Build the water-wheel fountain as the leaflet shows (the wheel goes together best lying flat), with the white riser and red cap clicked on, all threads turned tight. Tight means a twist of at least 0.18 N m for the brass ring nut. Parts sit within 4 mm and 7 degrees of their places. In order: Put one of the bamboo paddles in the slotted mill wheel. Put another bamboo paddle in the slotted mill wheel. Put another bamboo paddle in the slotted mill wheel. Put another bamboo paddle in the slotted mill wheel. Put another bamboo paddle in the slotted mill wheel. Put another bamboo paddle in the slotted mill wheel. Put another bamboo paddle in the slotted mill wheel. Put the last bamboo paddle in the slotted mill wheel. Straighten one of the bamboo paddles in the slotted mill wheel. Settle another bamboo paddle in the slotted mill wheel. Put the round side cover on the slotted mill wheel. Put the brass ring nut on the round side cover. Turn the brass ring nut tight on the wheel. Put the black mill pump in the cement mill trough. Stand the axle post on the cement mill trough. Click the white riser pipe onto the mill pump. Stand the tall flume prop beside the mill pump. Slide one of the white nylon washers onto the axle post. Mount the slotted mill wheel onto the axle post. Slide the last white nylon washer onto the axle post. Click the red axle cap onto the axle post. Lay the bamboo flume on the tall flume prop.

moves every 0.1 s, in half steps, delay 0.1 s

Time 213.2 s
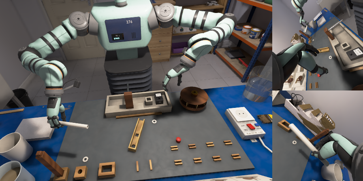C541 R417614340499600500489499401009t514528604i516550605m504549605e364575413 L533609381500600500592500540056t513495605i518426605m504427605e604564441

R499496502
Rt502531484i500478489
hold
hold
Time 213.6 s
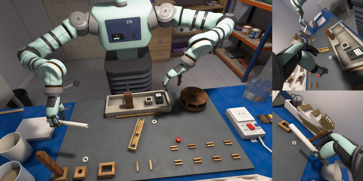C541 R417614340499600500489500401009t514528604i517549605m504549605e364575413 L533609381500600500592500540056t513495605i518426605m504427605e604564441

B499502500
Ri497480490 B496508500
B492517500
B487526500
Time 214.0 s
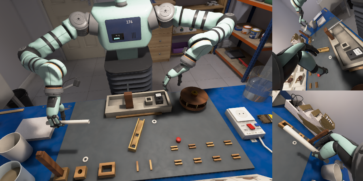C541 R418614340499600500489500401009t511528604i519548605m504550605e365575413 L533609381500600500592500540056t513495605i518426605m504427605e606564442

B483534501
B480541501
Rt506532484m500487494 B477547501
B474552501
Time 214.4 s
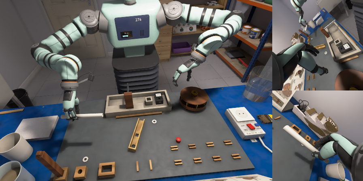C541 R433613348499600500489500401009t511528604i519548605m504550605e379575421 L548609390500600500592500540056t513495605i518426605m504427605e620564451

B472556501
B471559501
B470561501
B470560501
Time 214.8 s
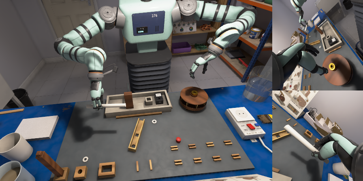C541 R456614362499600500490500401009t512528604i519549605m504550605e403575435 L571609404500600500591500540056t513495605i518426605m504427605e643564465

B471558501
B472556500
B474552500
B477546501
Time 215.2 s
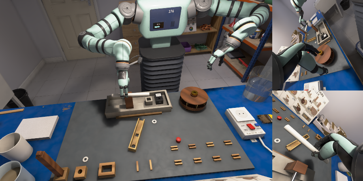C541 R482613377499600500490500401009t512528604i519549605m504550605e428575449 L597609419500600500591500541056t513495605i518426605m504427605e668564480

B481539501
B484532501
Rt506532484 B488524500
B493516500
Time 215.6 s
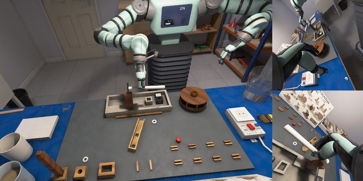C541 R500613387498600500490500400009t512528604i519549605m504550605e445575459 L615609429499600500591501541056t513495605i518426605m504427605e685564490

B497507500
hold
hold
hold
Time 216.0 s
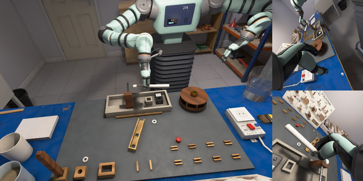C541 R504613389498600500490500400009t513528604i519549605m504550605e449575462 L619609431499600500591500541056t513495605i518426605m504427605e689564492

hold
hold
hold
hold
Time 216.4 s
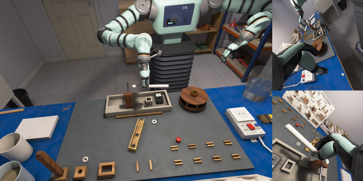C541 R503613389499600500490500400009t513528604i519549605m504550605e449575462 L618609431500600500591500541056t513495605i518426605m504427605e689564493

hold
hold
R502498504496502492500
R505500509495504481500
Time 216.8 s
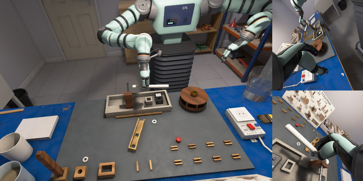C541 R503614389499600500490500400009t513528604i519549605m504550605e449575462 L618609431500600500591500541056t513495605i518426605m504427605e689564493

R509502515491506467500
R512504517487508453500
R515508520485508446500
R513510521485510443500
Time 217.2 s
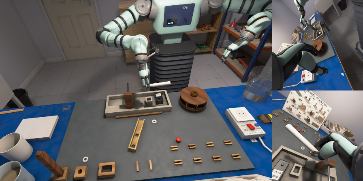C541 R506615391523597493485496401009t513528604i519549605m504550605e444578469 L618609431500600500591500541056t513495605i518426605m504427605e689564493

R516510521483510442500
R519512521483510442500
R519512521483510442500
R519514521483510442500
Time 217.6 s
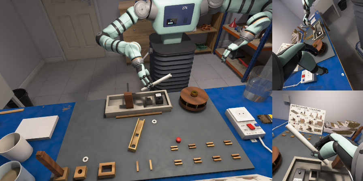C541 R511617395560577479475493403009t513527604i519549605m504550605e440589482 L618609431500600500591500541056t513495605i518426605m504427605e689564493

R519514521483510442500
R520514519483510442500
R522516521483512442500
R522518521483512442500
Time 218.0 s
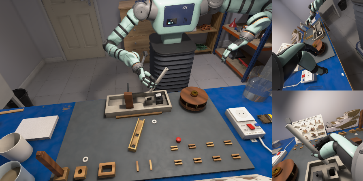C541 R516618399584542466465495406009t514527604i519549605m504549605e446607496 L618609431500600500591500541056t513495605i518426605m504427605e689564493

R520522519484510448500
R519528515486508457500
R511528509492504475500
R503522503
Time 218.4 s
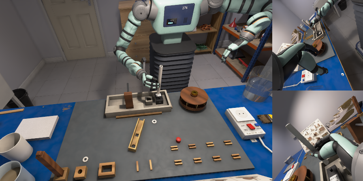C541 R519622402590507458458498409009t514527604i519549605m504549605e460623508 L618609431500600500591500541056t513495605i518426605m504427605e689564493

R500514500501500498500t506532484i497479490
R500508503
R500502503
R500500503
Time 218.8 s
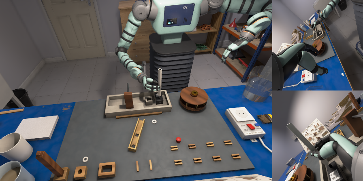C541 R520626402590500457457500410009t515527604i519549605m504549605e461623509 L618609431500600500591500541056t513495605i518426605m504427605e689564493

hold
hold
hold
R498502499493500502500t501532484i497478489m500490495
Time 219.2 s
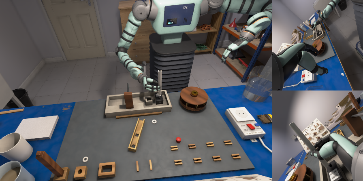C541 R521627402590500457457500410009t517527604i519549605m504548605e461624509 L618609431500600500591500541056t513495605i518426605m504427605e689564493

R498508499486500504500
R499510502486500504500
R499512502490500502500
R499510502494500501500
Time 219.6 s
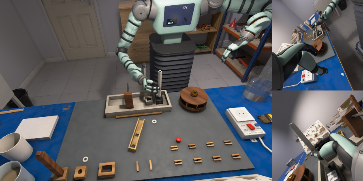C541 R520629402590499457457492410009t516527604i518549605m504548605e462624508 L618609431500600500591500541056t513495605i518426605m504427605e689564493

R499510502
hold
hold
Rt499532484
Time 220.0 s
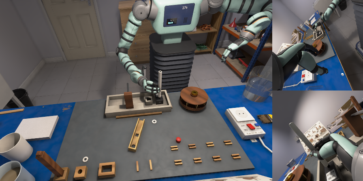C541 R520630402590497457457490410008t517527604i519549605m504548605e462624507 L618609432500600500591500541056t513495605i518426605m504427605e689564493

R499506502
R499504502
R497498503
R497490503
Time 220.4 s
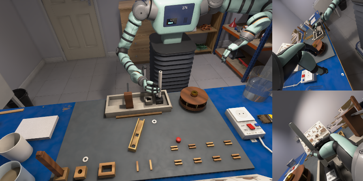C541 R520630402590498457457490410008t517527604i519549605m504548605e462624507 L618609431500600500591500541056t513495605i518426605m504427605e689564492

R499484502t498532484m500491496
R499480502
R500484503
Rm500488494
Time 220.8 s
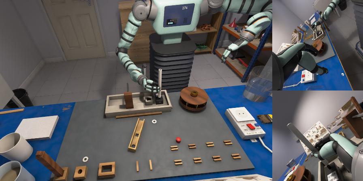C541 R520628402590498457457490410009t513528604i518549605m504550606e462624508 L618609431500600500591500541056t513495605i518426605m504427605e689564493

hold
R499496502t505531485i498479489m501486493
hold
hold
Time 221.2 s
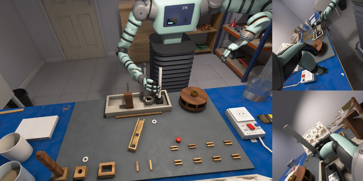C541 R520627402590498457457490410009t510528604i518549605m502551606e462624508 L618609431500600500591500541056t513495605i518426605m504427605e689564493

R499498502506500499500
R499500502513500497500
R500502500521500497500
R500502500529500496500
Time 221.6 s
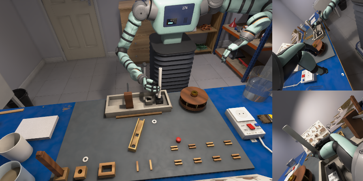C541 R520627402590499457457495410009t510528604i518548605m504550606e461623508 L618609431500600500591500541056t513495605i518426605m504427605e689564493

R500504503521500497500t507532484
R500508503511500499500
R500508500
R500506500
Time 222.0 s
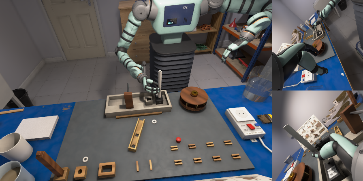C541 R520629402590504457457510410009t512527604i518548605m504550606e461623508 L618609431500600500591500541056t513495605i518426605m504427605e689564493

hold
hold
hold
R499504502
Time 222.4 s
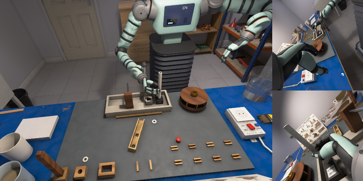C541 R520630402590504457457510410009t512527604i518548605m504550606e461623508 L618609431500600500591500541056t513495605i518426605m504427605e689564493

R499510502
R499510502
R500510503
R500516503
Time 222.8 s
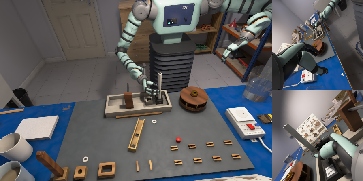C541 R520632401590504457457510410009t513527604i518548605m504550606e461623508 L618609431500600500591500541056t513495605i518426605m504427605e689564493

R499518502
hold
R497512503
hold
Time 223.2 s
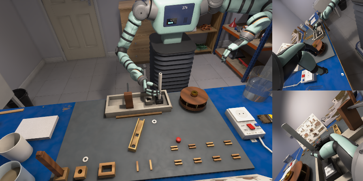C541 R520633402590503457457509410009t516527605i518548605m504550606e461623507 L618609432500600500591500541056t513495605i518426605m504427605e689564492

hold
R499502502
R499494502t500532484i499480490
R499488502
R499484504
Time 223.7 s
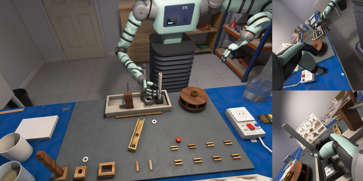C541 R520633401590504457457510410009t514527605i517548605m504550606e461623507 L618609431500600500591500541056t513495605i518426605m504427605e689564492

R499486504
R500490503
hold
hold
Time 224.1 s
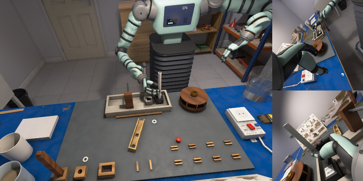C541 R520631402590505457457510410009t513527605i516548605m503550606e461623508 L618609431500600500591500541056t513495605i518426605m504427605e689564493

hold
R499500502
R499502502
R500502503
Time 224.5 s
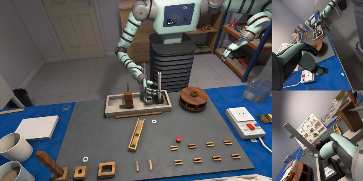C541 R520631401590504457457510410009t514527605i516548605m503550606e461623508 L618609431500600500591500541056t513495605i518426605m504427605e689564493

Rt501532484m501487493
hold
hold
R499500502t500517494i501489496m499493497
R497500503t500501500i499500500m499500500
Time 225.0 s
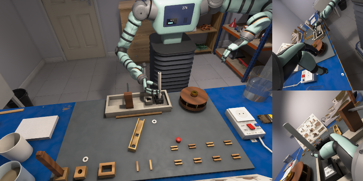C541 R520631402590504457457510410009t514527605i516548605m505550605e461623508 L618609431500600500591500541056t513495605i518426605m504427605e689564493

Rt500499500i499501500m499501500
Rt499499500i499502500m500502500
R497498503t499499500i500502500m500502500
R496498505t499498500i500502500m500502500
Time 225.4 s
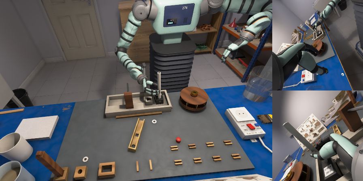C541 R520632402590504457457510410013t515525605i516550605m504551606e461623508 L618609431500600500591500541056t513495605i518426605m504427605e689564493

R489496507t499493499i501509499m500508499
R480496512i501510499m500508499
R463496519i502508500
R454496524i501503500
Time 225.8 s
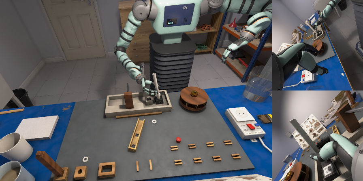C541 R517632403590505457457510410026t513520604i516558605m504559605e458622509 L618609431500600500591500541056t513495605i518426605m504427605e689564493

R462494521m499500500
R476496514i500499500
R488496505
hold
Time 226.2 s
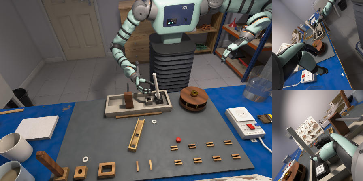C541 R509631407590505457457510410031t513518604i517561605m503561605e451617513 L618609431500600500591500541056t513495605i518426605m504427605e689564493

hold
R500498503
hold
hold
R501500498502500491500i500501500m500501500
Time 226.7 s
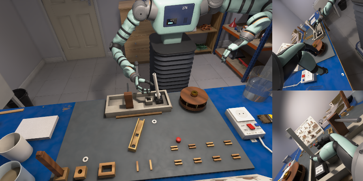C541 R509631407590504457457510410030t513518604i517561605m503560605e451616513 L618609431500600500591500541056t513495605i518426605m504427605e689564493

R505504494501500483500
R513504490501500480500
R519502487502500478500
R522500489501500486500
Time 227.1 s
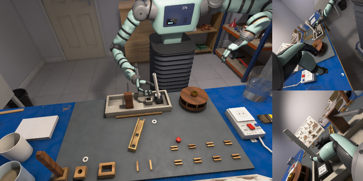C541 R511632405590494457459517410031t513518604i517562605m503561605e452617510 L618609431500600500591500541056t513495605i518426605m504427605e689564493

R525496489
R523494491
R518494494
R510496498
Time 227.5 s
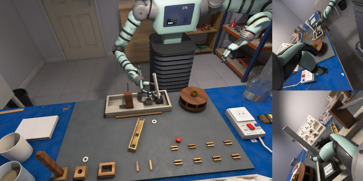C541 R516632402590490457460519410031t513518604i517562605m503561605e456620508 L618609431500600500591500541056t513495605i518426605m504427605e689564493

R503496500
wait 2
Rt500502500i500499500m500498500
Rt500504500i500496500m500495500
hold
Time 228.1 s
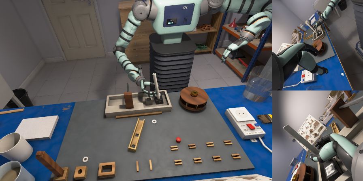C541 R517632402590490457460519410030t513519604i517561605m503560605e458621507 L618609431500600500591500541056t513495605i518426605m504427605e689564493

Rt499503500i500496500m500495500
Rt499503500i500496500m500495500
Rm500495500
Rt500503500i500496500m500495500
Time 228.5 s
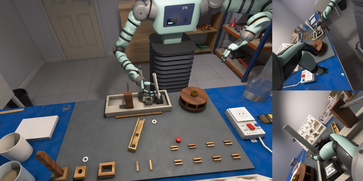C541 R517632402590490457460519411020t513523604i517556605m503554605e458621507 L618609431500600500591500541056t513495605i518426605m504427605e689564493

Rt500503500i500496500m501500500
Rt500503501m500501500
Rt500503500i500496500
Rt500504500i500496500
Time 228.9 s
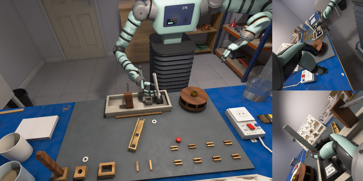C541 R517632402590490457460519411015t513525605i517552605m503554606e457621507 L618609431500600500591500541056t513495605i518426605m504427605e689564493

Rt500501500i501500500m500499500
Rt501513496i500493497m500495498
Rt503524490i499485494m501491496
Rt504531484i499480491m501488495
R499498502501500498500
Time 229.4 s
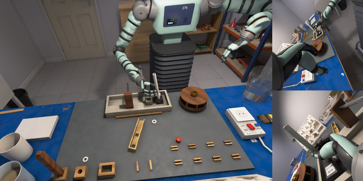C541 R517632402590490457460519410011t512528604i518550605m503553605e457621507 L618609431500600500591500541056t513495605i518426605m504427605e689564493

R499498502i501480490
hold
hold
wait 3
R500498503499500502500
